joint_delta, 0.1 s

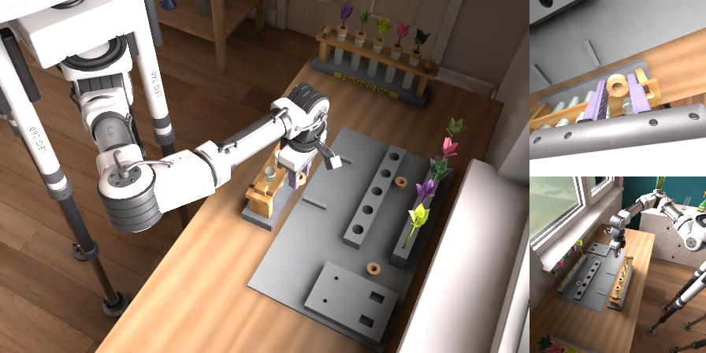R joints 23 102 -87 118 102 -87 79, 578 257 945, 0 0 -100, 29 -96 0, 29. Torso joints 623. Base. Camera 1083 -234 1880, -47 37 -80, 60 80 1

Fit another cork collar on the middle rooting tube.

R453506513528510498546497 T501 B500500500
